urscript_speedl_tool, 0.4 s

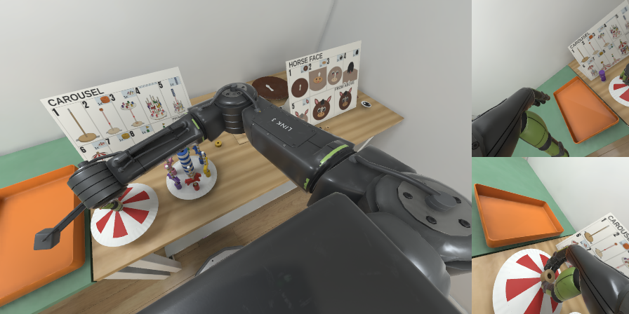R -333 462 168, -1 100 1, -89 -1 45, 19, tips 15 30 124, 24 63 125, 7 65 125, -10 42 56, -22 42 51. L -568 186 -31, 1 100 -1, 48 -1 -88, 96, tips 15 12 123, 21 -106 124, 4 -106 125, -13 -107 122, -28 -104 102. Base. Head -29 54. Camera 582, 0 81 58, 100 0 0

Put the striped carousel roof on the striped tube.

speedl(in_tool([-0.057, -0.020, -0.228, 0.00, 0.00, 0.00]), a=5) # right
rq_move(245) # right
set_thumb([0.000, 0.000, 0.000]) # right
set_index([0.000, 0.000, 0.000]) # right
set_middle([0.000, 0.000, 0.000]) # right
set_ring([-0.002, 0.004, -0.001]) # right
set_little([0.000, 0.000, 0.000]) # right
speedl(in_tool([0.000, 0.000, 0.000, 0.00, 0.00, 0.00]), a=5) # left
rq_move(0) # left
set_thumb([0.000, 0.000, 0.000]) # left
set_index([0.000, 0.000, 0.000]) # left
set_middle([0.000, 0.000, 0.000]) # left
set_ring([0.000, 0.000, 0.000]) # left
set_little([0.000, 0.000, 0.000]) # left
set_base([0.000, 0.000, 0.000])
set_head([0.00, 0.00])
